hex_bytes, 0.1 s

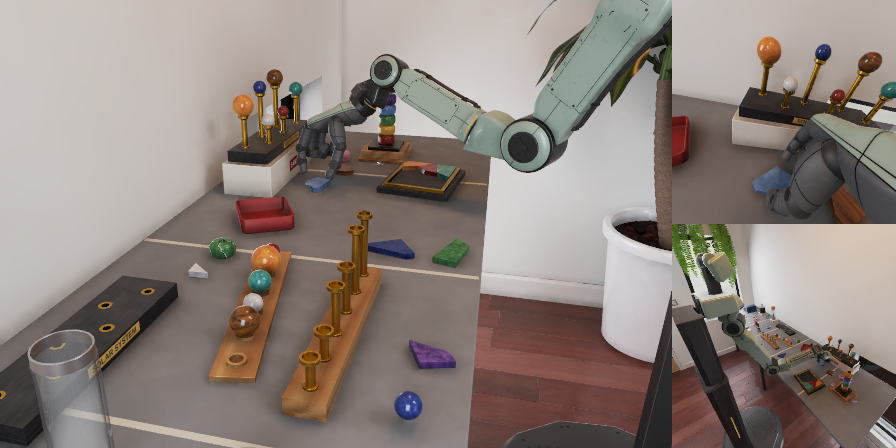R -41 410 1306, -20 94 -28, -83 -1 55, 31, tips 20 21 148, 20 91 150, 8 52 89, -13 48 80. Base. Camera 452, 0 38 92, 100 0 0

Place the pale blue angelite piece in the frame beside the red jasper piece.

7E17FF855800800800BA7800800800800800800800800800800800800800800800
